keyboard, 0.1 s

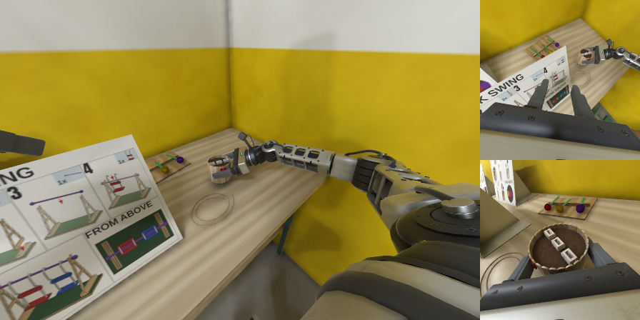R -83 385 479, -93 38 4, 4 0 100, 87. L -283 101 170, 10 71 70, 99 0 -13, 44. Base. Camera 1220, 0 59 81, 100 0 0

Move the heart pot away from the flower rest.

R> f3 s1 x11
